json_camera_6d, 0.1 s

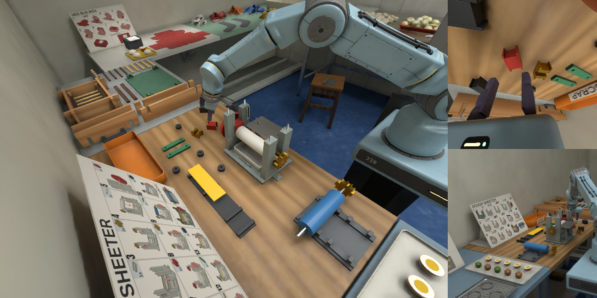R -55 -127 806, -14 68 72, -19 70 -69, 42. Base. Camera 539, -6 -71 -70
{"arm": {"position": [-0.055, -0.127, 0.806], "rotation": [0.972, 0.231, -0.033, -0.189, 0.700, -0.689], "gripper": 0.042}, "base": [0.000, 0.000, 0.000]}

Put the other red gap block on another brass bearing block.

{"arm": {"position": [-0.056, -0.125, 0.812], "rotation": [0.972, 0.234, -0.030, -0.190, 0.700, -0.688], "gripper": 0.042}, "base": [0.000, 0.000, 0.000]}
